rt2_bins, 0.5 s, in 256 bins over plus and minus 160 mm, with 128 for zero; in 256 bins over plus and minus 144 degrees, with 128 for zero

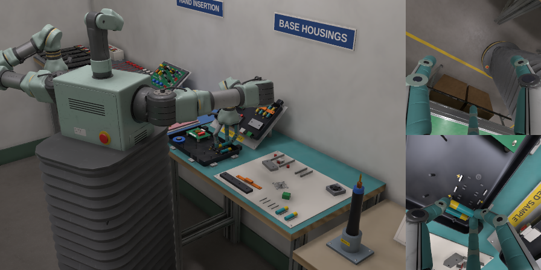R 517 -210 824, -2 2 -100, 90 -44 -3, 33, tips 0 -56 148, 7 5 147, -7 5 147. L 220 422 1041, 0 0 -100, 56 -83 0, 142, tips 0 82 147, 71 -41 147, -71 -41 147. Base. Camera -1076 -988 1711, 78 44 -44, 48 -88 -2

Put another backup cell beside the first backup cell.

0 128 128 128 128 128 128 222 128 128 128 128 128 128 128 128 128 128 128 128 128 128 128 0 128 128 128 128 128 128 128 128 128 128 128 128
